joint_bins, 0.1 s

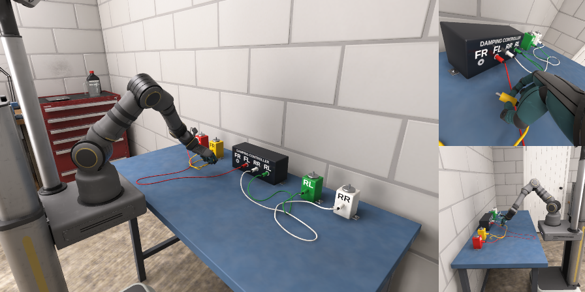R joints 35 40 52 116 83 -60 -18, 530 -19 54, 41 10 -91, 22 -98 -1, 3, tips 15 27 90, 16 48 92, 6 38 53. Torso joints 511. Base. Camera -122 -855 526, 60 72 -34, 76 -65 -2

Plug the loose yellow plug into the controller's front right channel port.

123 137 124 112 130 125 124 0 128 128 128 128 128 128 128 128 128 128 128 128 128
